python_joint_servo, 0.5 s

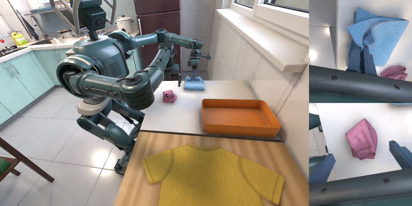R joints 93 24 -87 109 98 -80 -11, 378 8 863, -4 23 -97, 99 10 -2, 110. L joints 87 46 -92 83 -73 74 31, 523 194 797, -3 -37 -93, -5 -93 37, 5. Torso joints 254. Base. Camera 479 -653 1269, -22 75 -62, 97 19 -12
right.servo_j([1.632, 0.421, -1.519, 1.901, 1.709, -1.395, -0.192])
right.gripper.move(0.110)
left.servo_j([1.510, 0.798, -1.601, 1.453, -1.274, 1.296, 0.540])
left.gripper.move(0.005)
torso.move(0.254)
base.move(0.000, 0.000, 0.000)

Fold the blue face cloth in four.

right.servo_j([1.626, 0.400, -1.513, 1.885, 1.701, -1.396, -0.188])
left.servo_j([1.512, 0.799, -1.600, 1.454, -1.273, 1.297, 0.540])
left.gripper.move(0.000)
